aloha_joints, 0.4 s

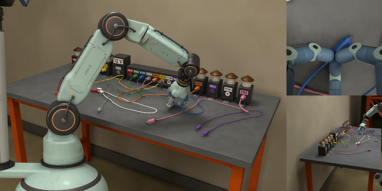R joints 75 23 96 44 70 -62, 268 -431 9, 42 21 -88, 79 -57 23, 3, tips 0 -9 132, 9 5 128, -7 6 132. Torso joints 17. Base. Camera -1051 -278 582, 93 -1 -37, -1 -100 2
[1.301, 0.408, 1.680, 0.767, 1.225, -1.085, 0.02, 0.000, -0.009, 0.132, 0.009, 0.005, 0.128, -0.007, 0.006, 0.132, 0.017, 0.000, 0.000, 0.000]

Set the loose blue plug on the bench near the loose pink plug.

[1.313, 0.380, 1.644, 0.749, 1.278, -1.048, 0.00, 0.000, -0.004, 0.130, 0.009, 0.005, 0.129, -0.001, 0.001, 0.128, 0.017, 0.000, 0.000, -0.001]
